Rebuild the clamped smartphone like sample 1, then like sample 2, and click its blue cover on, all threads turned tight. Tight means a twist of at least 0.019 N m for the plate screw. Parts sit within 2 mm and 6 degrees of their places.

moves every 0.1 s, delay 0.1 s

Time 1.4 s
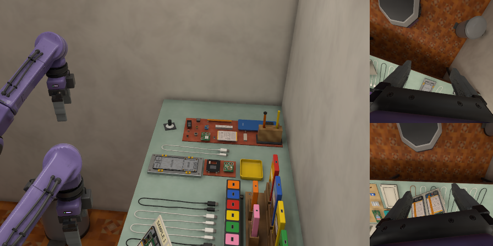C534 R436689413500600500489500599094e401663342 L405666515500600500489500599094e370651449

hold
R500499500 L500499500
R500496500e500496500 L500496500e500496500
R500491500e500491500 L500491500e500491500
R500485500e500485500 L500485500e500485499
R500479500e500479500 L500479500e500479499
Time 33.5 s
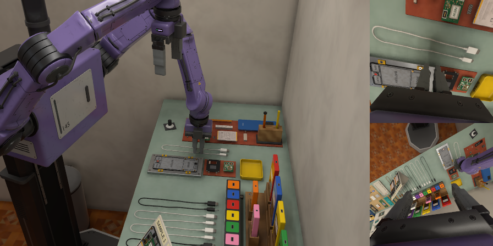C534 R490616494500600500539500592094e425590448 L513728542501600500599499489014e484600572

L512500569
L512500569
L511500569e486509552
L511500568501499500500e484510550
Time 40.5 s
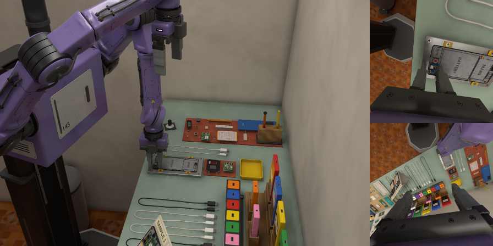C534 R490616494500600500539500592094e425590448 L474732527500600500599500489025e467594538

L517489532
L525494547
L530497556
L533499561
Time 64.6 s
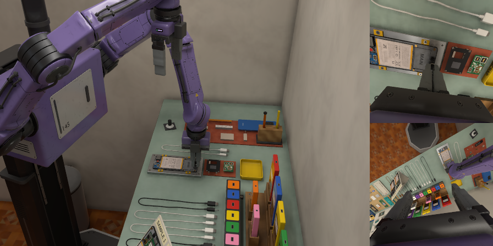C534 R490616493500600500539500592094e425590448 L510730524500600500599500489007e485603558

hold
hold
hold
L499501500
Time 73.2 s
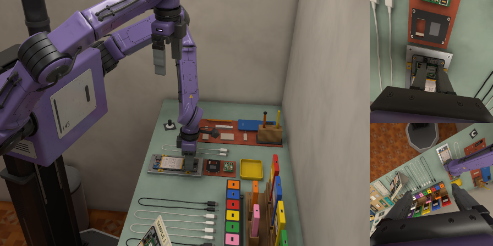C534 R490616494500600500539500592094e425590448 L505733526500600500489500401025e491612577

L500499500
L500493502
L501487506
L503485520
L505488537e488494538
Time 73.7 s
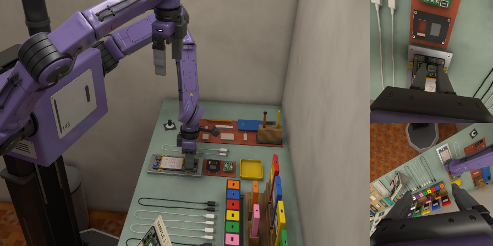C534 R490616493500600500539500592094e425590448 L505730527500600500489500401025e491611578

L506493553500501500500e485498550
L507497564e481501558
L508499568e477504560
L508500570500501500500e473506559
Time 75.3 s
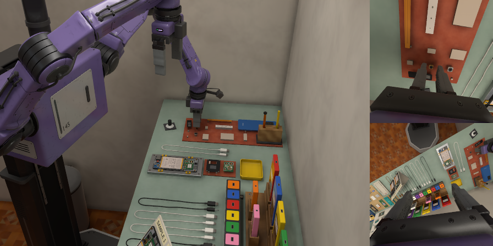C534 R490616494500600500539500592094e425590448 L513730590500600500486500401025e468610618

hold
L501504499500494499493e506496492
L501507499500489499500e511494485
L501510500500488500500e513495484
L501508500500492500500e510499489
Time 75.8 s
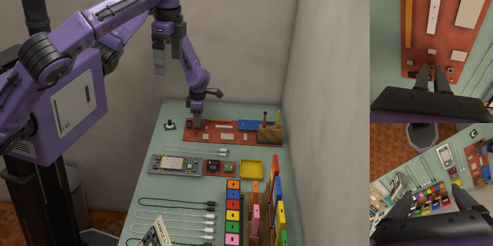C534 R490616494500600500539500592094e425590448 L513731590500600500490500400018e470609616

L500506500500496500500
hold
L499501500
hold
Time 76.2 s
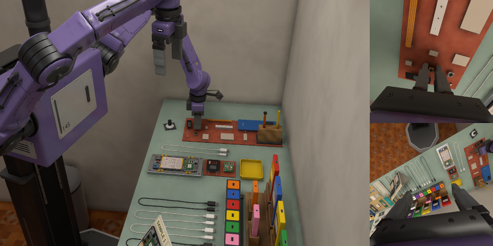C534 R490616494500600500539500592094e425590448 L513733590500600500498500400018e472609613

hold
L500500500500500500492
L500500500
L500500500500500500496
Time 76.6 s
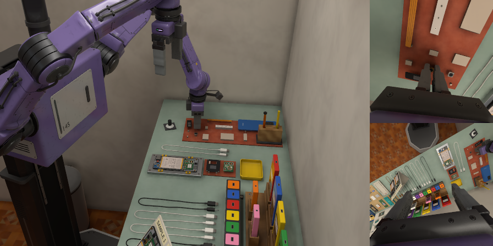C534 R490616494500600500539500592094e425590448 L513733590500600500498500400011e472609613

hold
L500498500500500500496
L500492498
L499484494
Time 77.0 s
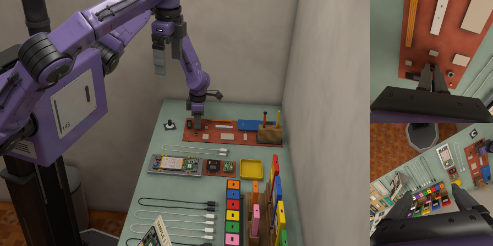C534 R490616494500600500539500592094e425590448 L513733590500600500498500400010e472609613

L496482478500501500500
L492485460500502500500
L489491442500503500500
L487496432500503500500
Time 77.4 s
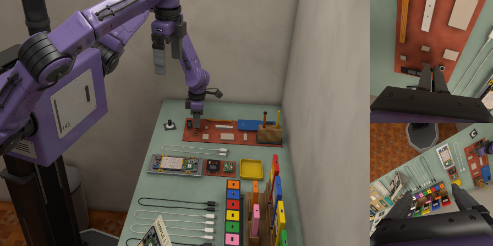C534 R490616494500600500539500592094e425590448 L512729585501600500497500400010e472605611

L487499426500504500500
L486500424
L485500423499504500500
L485500425499503500500
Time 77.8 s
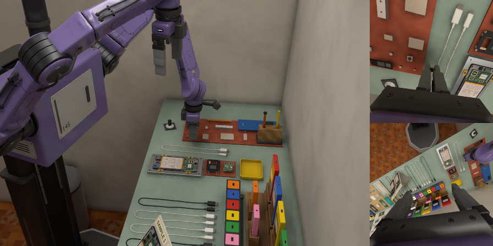C534 R490616494500600500539500592094e425590448 L508728560501600501493501400010e479601595

L486501429499503500500e514502450
L488502436499503500500e511504455
L491507453
L495510470
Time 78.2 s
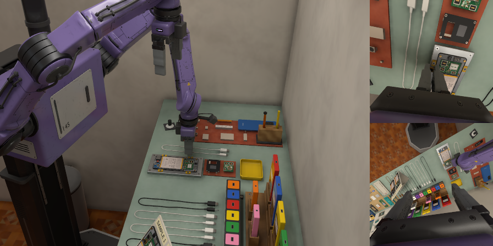C534 R490616493500600500539500592094e425590448 L504728538501600501490501401010e484601578

L498509486
hold
hold
hold
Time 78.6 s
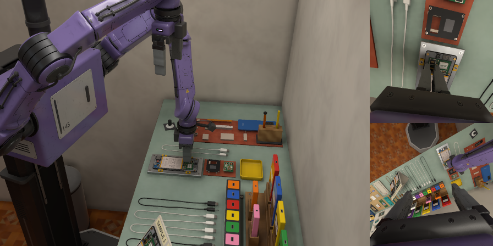C534 R490616494500600500539500592094e425590448 L503731533501600500489500401010e486602571

L500500500
hold
L500501500
L500502500
L500502500
L500503500
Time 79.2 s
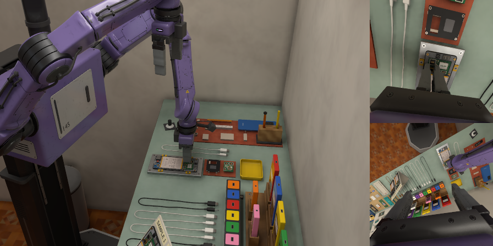C534 R490616494500600500539500592094e425590448 L503731533501600500489500401010e486603570

hold
L500503500
L500503500
L500504500
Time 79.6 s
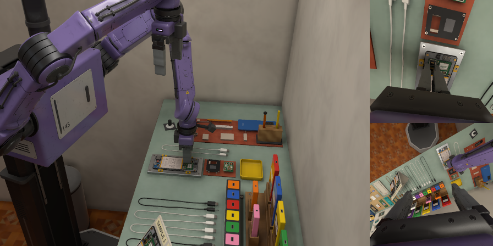C534 R490616494500600500539500592094e425590448 L503732533501600500489500401010e486603570

L500506500
L500507500
L500508500
hold
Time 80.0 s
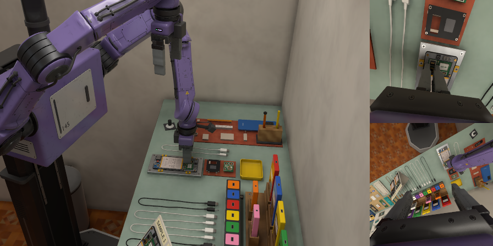C534 R490616494500600500539500592094e425590448 L503732533501600500489500401010e486603569

L500506500
L500504500
L500502500
L500500500
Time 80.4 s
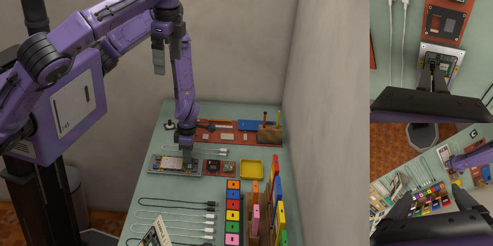C534 R490616494500600500539500592094e425590448 L503732533501600500489501401010e486603569

L500499500
hold
hold
L500498500
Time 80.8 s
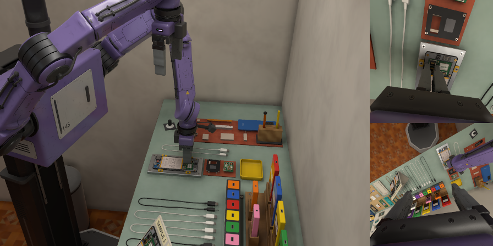C534 R490616494500600500539500592094e425590448 L503732533501600500489500401010e486603570

hold
hold
L500498500500500500510
L500498500500500500504
hold
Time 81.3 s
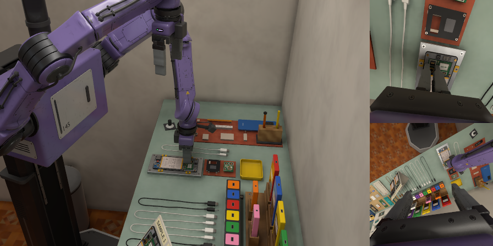C534 R490616494500600500539500592094e425590448 L503732533501600500489500401020e486603570

L501495503
L504490508
L511488521
L517491536
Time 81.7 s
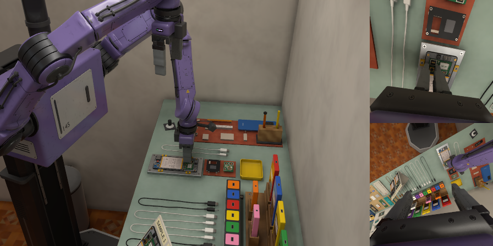C534 R490616493500600500539500592094e425590448 L503731534501600500489500401014e485602572

L524496550
L528499558
L531500562
L531500564
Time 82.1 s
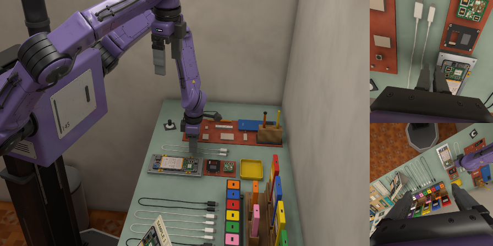C534 R490616494500600500539500592094e425590448 L510728547501600500489500401014e484603585

L531500564
L531500565
L532500565
L532500565
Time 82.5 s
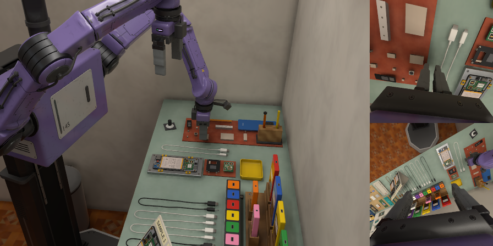C534 R490616494500600500539500592094e425590448 L520728567501600500489500401014e480608602

L532500565
L531500564
L529500559e491524527
L525501552
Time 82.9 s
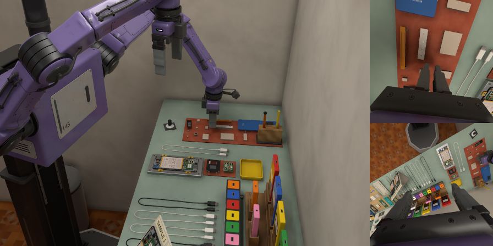C534 R490616494500600500539500592094e425590448 L530728587500600500489500401014e476614614

L519504538
L512507525
L507506512
L503504505
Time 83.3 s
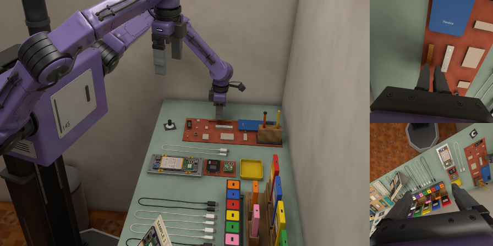C534 R490616494500600500539500592094e425590448 L537729601500600500489500401014e474621620

hold
hold
hold
L500504500500499500506
L500508500
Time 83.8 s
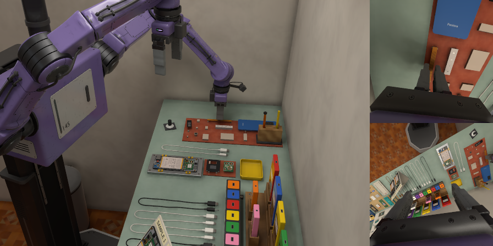C534 R490616494500600500539500592094e425590448 L538730603501600500489500401014e475622620

L500510500
L500509500500499500500
hold
hold
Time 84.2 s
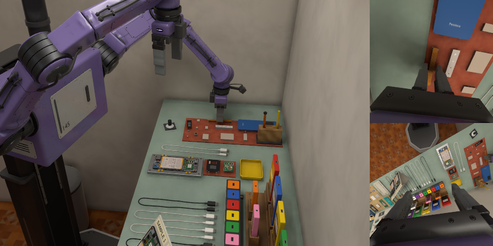C534 R490616494500600500539500592094e425590448 L538733603500600500490500401020e476623619

hold
hold
L499500500500500500496
hold
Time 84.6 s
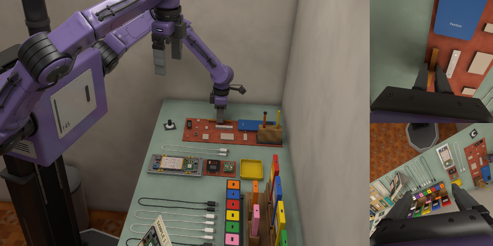C534 R490616494500600500539500592094e425590448 L538733603501600500490500400017e476623619

L499500500500500500496
hold
L500500499500500500497
hold
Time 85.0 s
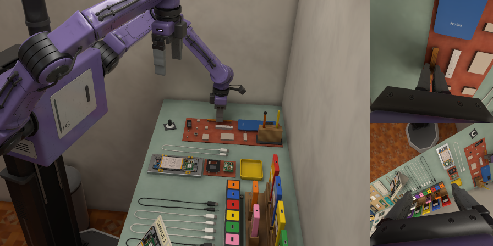C534 R490616494500600500539500592094e425590448 L537733603500600500490500400010e476623619

hold
L500500500
L500496500500500500497
L499488499
L500500500
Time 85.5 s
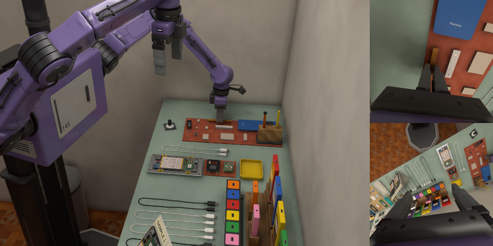C534 R490616494500600500539500592094e425590448 L538733603501600500490500400008e476623619

L500500500500500500497
hold
hold
hold
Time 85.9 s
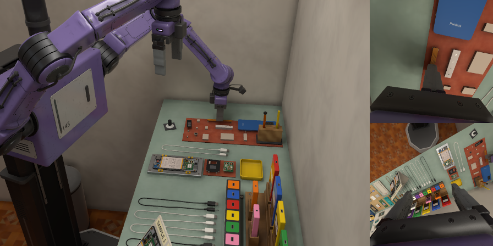C534 R490616494500600500539500592094e425590448 L537733603501600500490500400000e476623619

L500499500500500500519
L500496500
L500493500
L500492500
L500492500500499500500
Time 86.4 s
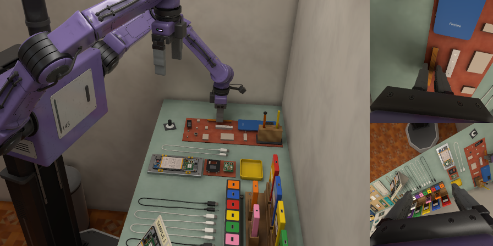C534 R490616494500600500539500592094e425590448 L538732603501600500490500400019e476623620

hold
L500496500
hold
hold
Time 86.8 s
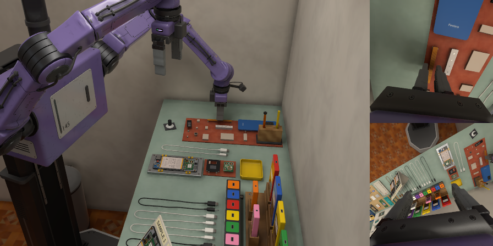C534 R490616494500600500539500592094e425590448 L538730603501600500491500400019e475621620

hold
L499504500
L499509500
L500511500500501501500
L500510500
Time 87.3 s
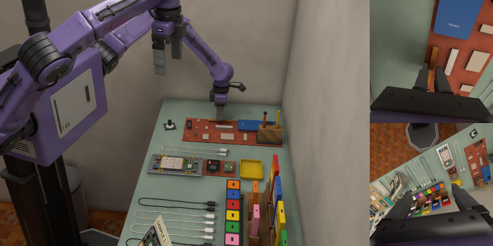C534 R490616494500600500539500592094e425590448 L537731603500600500491500400019e475622620

hold
L500503499
hold
hold
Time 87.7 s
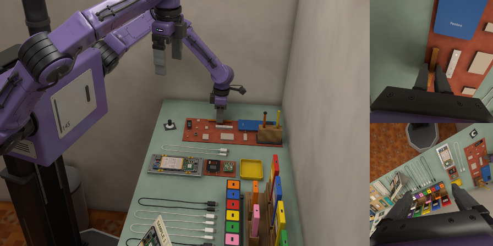C534 R490616494500600500539500592094e425590448 L537734603500600500490500400019e476623619

hold
L500500500500500499496
hold
L500500500500500500496
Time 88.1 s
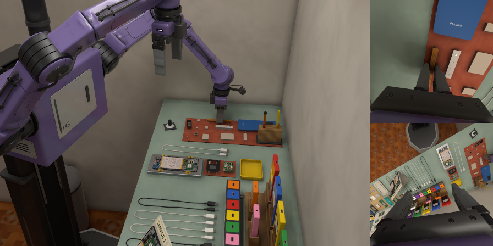C534 R490616494500600500539500592094e425590448 L538734603500600500490500400015e476624619

hold
L500500500500500500497
hold
L500498500
L499492499
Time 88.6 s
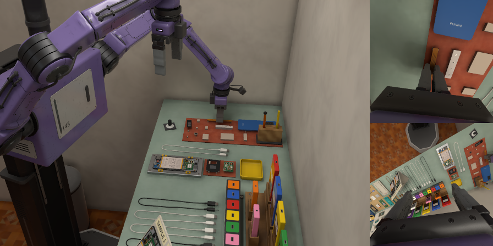C534 R490616494500600500539500592094e425590448 L538734603500600500490500400010e476623619

L497485496
L489482483
L479483468
L469489452
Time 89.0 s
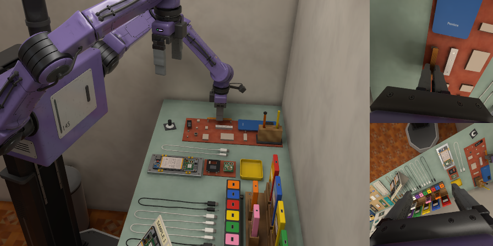C534 R490616494500600500539500592094e425590448 L537730602501600500490500400010e475621619

L463494444e502473480
L460498439
L459500438500501501500
L459500437
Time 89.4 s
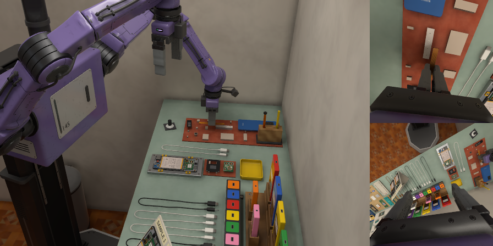C534 R490616494500600500539500592094e425590448 L527728586501600500490500400010e475612613

L459500437
L459500436
L458500437
L458500437
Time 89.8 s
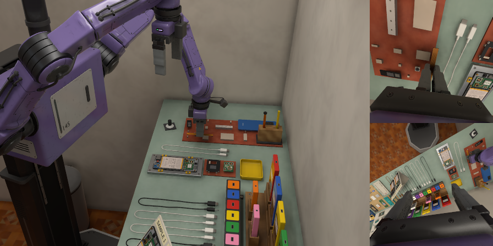C534 R490616494500600500539500592094e425590448 L514728566500600501490501401010e479604600

L458500437e508487445
L459500437e505489442
L459500437499501501500e502492441
L463501441e499493441
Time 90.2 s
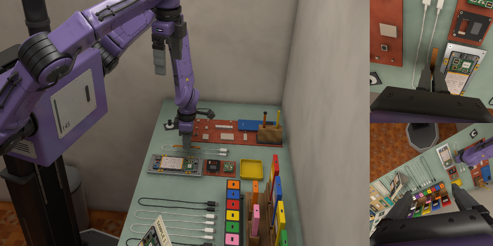C534 R490616494500600500539500592094e425590448 L501728546500600501490501401010e482599582

L466503448e498497446
L476508463
L485511477
L494510489
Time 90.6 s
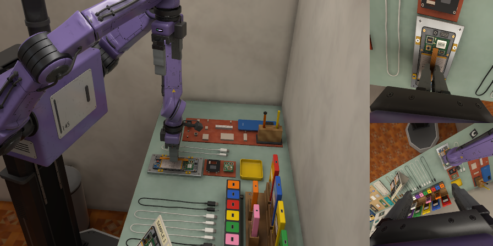C534 R490616493500600500539500592094e425589448 L490729529500600501489501401010e481598564

hold
hold
hold
hold
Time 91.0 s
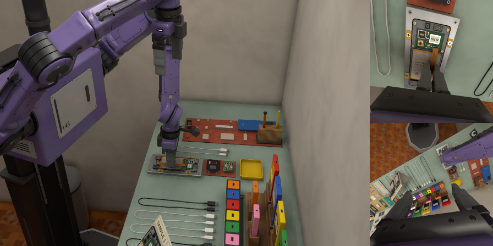C534 R490616494500600500539500592094e425589448 L488731526500600500489500401010e482599559

L500501500
hold
L501502500
L501502500
L500502500
